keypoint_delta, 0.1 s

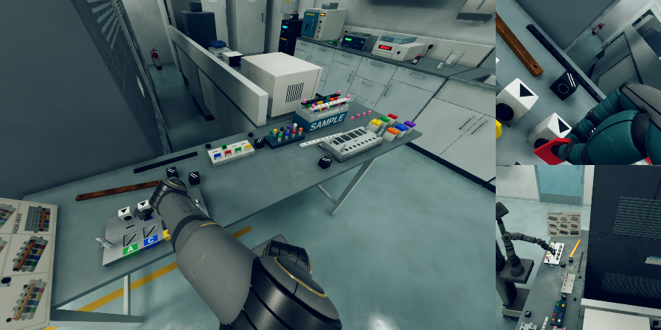R -245 489 330, -6 99 15, -39 -16 91, 0, tips 13 33 105, 14 45 106, 5 38 54. Base. Camera 583, 0 72 70, 100 0 0

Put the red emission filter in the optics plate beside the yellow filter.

R498518496500499499500499499t501507498i501492497m500500500 B500500500
